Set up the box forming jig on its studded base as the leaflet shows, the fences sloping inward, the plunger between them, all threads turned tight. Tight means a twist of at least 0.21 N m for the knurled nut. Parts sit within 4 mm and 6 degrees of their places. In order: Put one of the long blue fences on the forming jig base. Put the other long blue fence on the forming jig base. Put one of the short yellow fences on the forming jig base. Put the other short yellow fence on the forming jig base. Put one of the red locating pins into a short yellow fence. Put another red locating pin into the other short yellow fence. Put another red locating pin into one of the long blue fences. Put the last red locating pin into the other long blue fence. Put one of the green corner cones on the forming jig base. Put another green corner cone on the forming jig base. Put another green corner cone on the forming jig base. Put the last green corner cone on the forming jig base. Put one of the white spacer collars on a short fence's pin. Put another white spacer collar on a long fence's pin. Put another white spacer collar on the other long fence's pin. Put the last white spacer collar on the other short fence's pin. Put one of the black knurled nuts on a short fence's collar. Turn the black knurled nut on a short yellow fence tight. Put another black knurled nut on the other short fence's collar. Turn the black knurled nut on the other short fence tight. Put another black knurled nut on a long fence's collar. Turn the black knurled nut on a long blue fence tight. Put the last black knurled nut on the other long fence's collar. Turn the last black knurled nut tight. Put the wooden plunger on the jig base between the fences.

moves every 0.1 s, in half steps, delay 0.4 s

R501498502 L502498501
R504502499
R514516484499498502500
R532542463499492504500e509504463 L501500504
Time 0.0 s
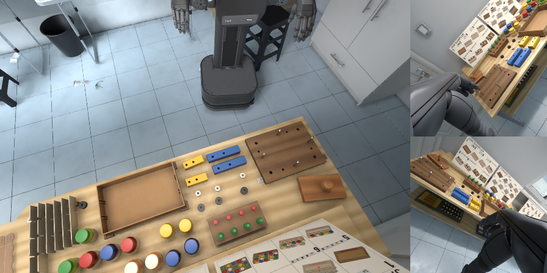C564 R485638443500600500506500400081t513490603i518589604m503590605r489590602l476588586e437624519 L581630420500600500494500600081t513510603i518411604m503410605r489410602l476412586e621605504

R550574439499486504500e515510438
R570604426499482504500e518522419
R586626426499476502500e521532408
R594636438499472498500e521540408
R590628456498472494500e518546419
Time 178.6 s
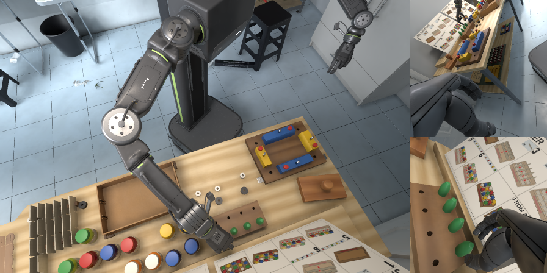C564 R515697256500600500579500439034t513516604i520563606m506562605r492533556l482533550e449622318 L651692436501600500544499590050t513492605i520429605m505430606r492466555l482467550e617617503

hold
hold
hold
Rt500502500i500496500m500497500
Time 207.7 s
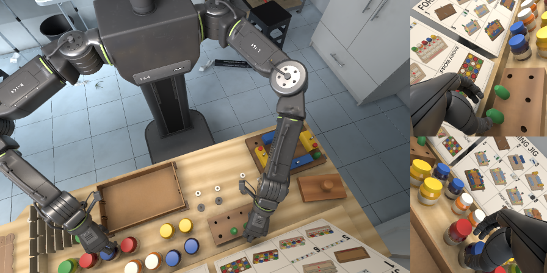C564 R424693255501600500559499419034t512516604i520562605m505563605r491534556l482533550e360621321 L538694263501600500531500595033t513483604i520437605m505438605r492466556l482467551e560615350

R505498503 L503498505
hold
R503498503
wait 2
L501502504500494500500
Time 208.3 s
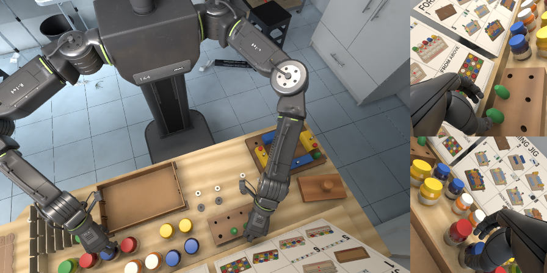C564 R425693255501600500559500419034t512516604i520562605m505563605r491534556l482533550e360621321 L539694264501600500531500595033t513483604i520437605m505438605r492466556l482467551e560615350

L501506504500488500500
L501512504500482500500e490498492
Re503502497 L499518502500480500500e490506492
L499532502500484500500e491524496
L499546502e491546496
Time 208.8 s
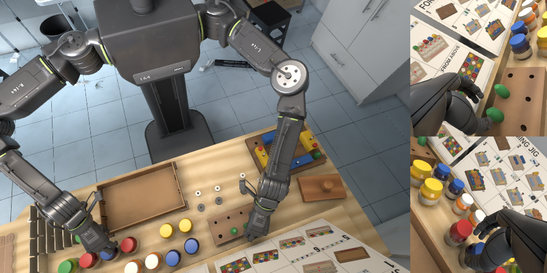C564 R425693255501600500559500419034t512516604i520562605m505563605r491534556l482533550e360621321 L539694264500600500529500596033t513483604i520437605m505438605r492466556l482467551e560615350

L499548504e494552502
L501540504
L501522504
hold
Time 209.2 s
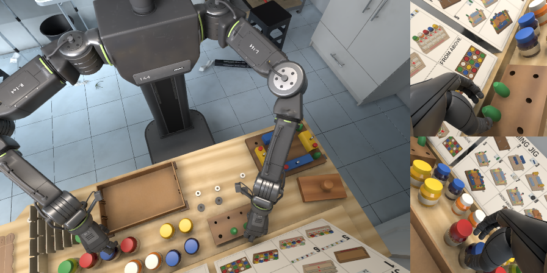C564 R425693255501600500559499419034t512516604i520562605m505563605r491534556l482533550e360621321 L539698264500600500519500598033t513483604i520437605m505438605r492466556l482467551e559615349

L501500504
hold
hold
Lt500495500i500505500m500505500
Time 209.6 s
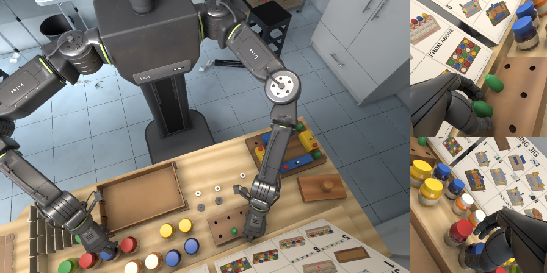C564 R425693255501600500559500419034t512516604i520562605m505563605r491534556l482533550e360620321 L539705264500600500519500598033t513483604i520437605m505438605r492466556l482467551e558622349

hold
Li500505500m500505500
Lt500496500i500505500m500505500
Li500505500m500505500
Lt500496500i500505500m500505500
Lt500501500i500505500m500499500
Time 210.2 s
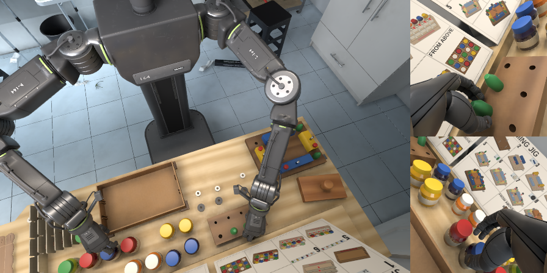C564 R425693255501600500559500419034t512516604i520562605m505563605r491534556l482533550e360620321 L539705264501600500519500598026t513480604i520441605m505441605r492466556l482467551e558622349

Lt501492498i500503499m500503498r500500499l500500499
Lt502482494i499506497m500508496r500500497l500500498
Lm500508497
Lt501484495i499507497l501500498
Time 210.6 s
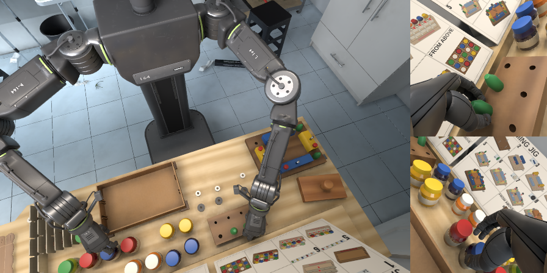C564 R425693255501600500559500419034t512516604i520562605m505563605r491534556l482533550e360620321 L539705264501600500519500598020t513478605i520446606m505446606r492466556l482467551e558622349

L499496504i499508498r500500498l501500498
L499486504m499509497r500500498
L501472502t501484495r500500498l500500498
L508460516
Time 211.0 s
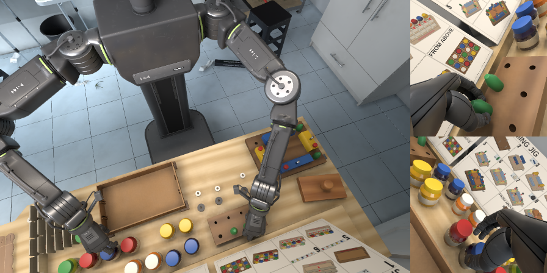C564 R425693255501600500559500419034t512516604i520562605m505563605r491534556l482533550e360620321 L539705264501600500519500598017t513476604i520446605m505446605r492466554l482467549e558622349

L521456540500504500500t501483494i498509497r500500498l500500498e546472535
L537462569500508500500t501482494r500500498e569476560
L553478594501514502500t501480493i498510497m500510496r500500498l500499498e581484580
L564494611501518502500t502478492i499511496m500511495r500499498e579486589
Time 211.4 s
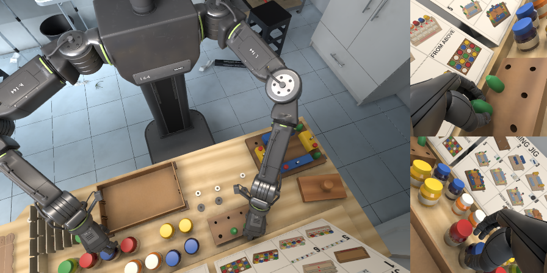C564 R425693255501600500559500419034t512516604i520562605m505563605r491534556l482533550e360620321 L539703264501600500519500598017t513476604i520447605m505446605r492466551l483467547e558621349

Re501500498 L568506619501518502500e573496599
L567510621501516502500l500499499e568500604
L567512621502516499500r499499499e559508609
L566514619502516499500e550512613
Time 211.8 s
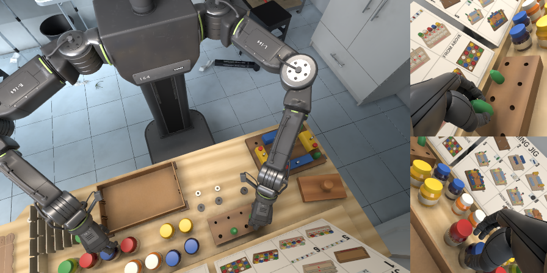C564 R425693255501600500559499419034t512516604i520562605m505563605r491534556l482533550e360620321 L544697273501600500523500597017t513476604i519447605m504446605r492466549l482467545e569615358

Re503498497 L565516615502518501500e539518612
L558524605501518502500e528520592
L546528583e517524574
L529524555500508500500e509516541
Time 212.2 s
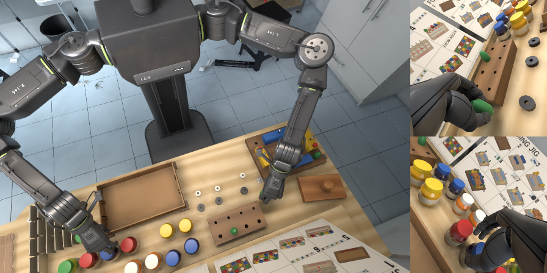C564 R425693255501600500559500419034t512516604i520562605m505563605r491534556l482533550e360621321 L557698294501600499533500595016t513476604i520447605m505447605r492465548l482465543e582615377

L514516529e503512520
hold
L501500504502500499500
hold
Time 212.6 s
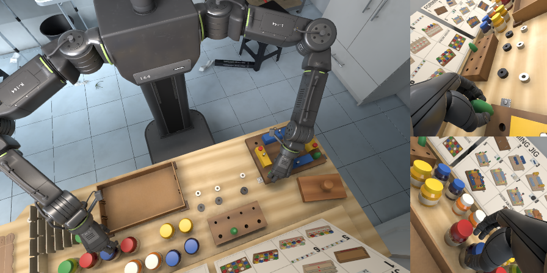C564 R425693255501600500559500419034t512516604i520562605m505563605r491534556l482533550e360621321 L567702312500600499542501591016t513476604i520447605m505447605r491465547l482465543e588618394

hold
L500500500
L500502500498500499500
L500506500
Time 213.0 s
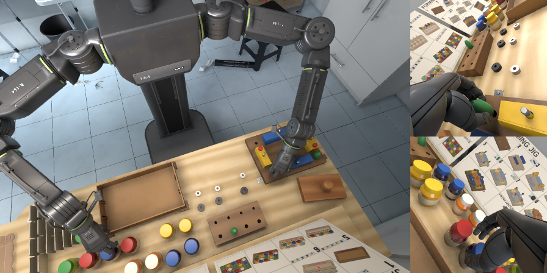C564 R425693255501600500559500419034t512516604i520562605m505563605r491534556l482533550e360621321 L569704316500600500543500590016t513476604i520447605m505447605r491465547l482465543e588619397

L498510501
L498510501
L499510502
L501508502
